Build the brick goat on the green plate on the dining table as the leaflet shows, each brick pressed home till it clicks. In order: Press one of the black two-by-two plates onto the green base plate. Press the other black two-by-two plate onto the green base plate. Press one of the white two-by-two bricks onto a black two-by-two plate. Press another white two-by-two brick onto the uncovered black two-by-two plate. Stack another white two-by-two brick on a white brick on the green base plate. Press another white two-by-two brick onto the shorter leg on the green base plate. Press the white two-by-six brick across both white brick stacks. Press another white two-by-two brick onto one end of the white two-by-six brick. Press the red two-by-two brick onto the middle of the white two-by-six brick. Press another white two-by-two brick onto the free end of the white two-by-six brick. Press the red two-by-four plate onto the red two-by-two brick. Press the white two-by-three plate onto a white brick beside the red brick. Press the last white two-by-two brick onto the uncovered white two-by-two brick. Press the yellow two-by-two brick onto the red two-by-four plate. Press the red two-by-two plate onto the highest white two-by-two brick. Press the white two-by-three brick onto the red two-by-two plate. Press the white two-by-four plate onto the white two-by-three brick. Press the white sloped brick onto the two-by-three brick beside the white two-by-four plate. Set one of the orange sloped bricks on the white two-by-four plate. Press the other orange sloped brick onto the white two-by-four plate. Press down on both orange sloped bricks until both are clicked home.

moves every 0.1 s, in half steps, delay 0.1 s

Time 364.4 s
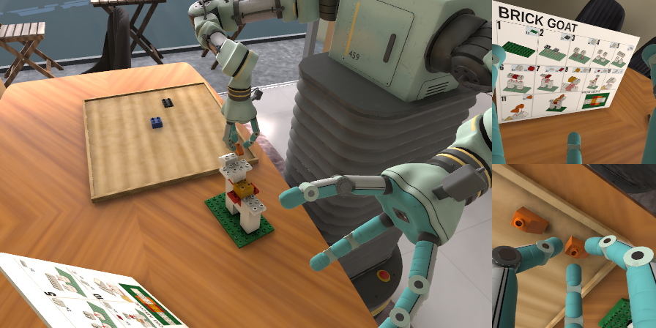C540 R500638441501600500542500409028t500478647i519511647m481511647e474574507 L525569301418539458446424536142t500582647i571459647m429459647e643543313

R501512503
hold
hold
hold
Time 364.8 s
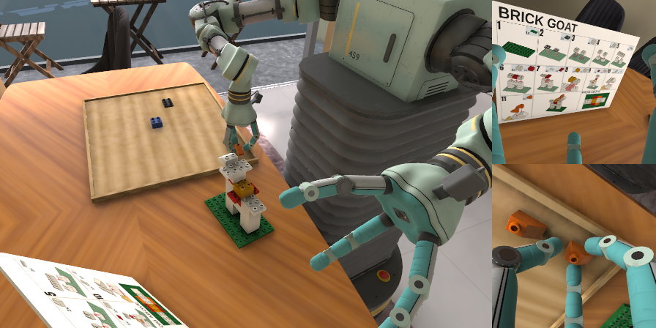C540 R500639441500600500542500409028t500478647i519511647m481511647e475576507 L525569301418539458446424536142t500582647i571459647m429459647e643543313

Rt500504500i496498500m505497500
Rt500505500i496497500
Rt500505500i496497500m505497500
Rt500505500i495497500m506497499
Rt500505500i495498500m506497499
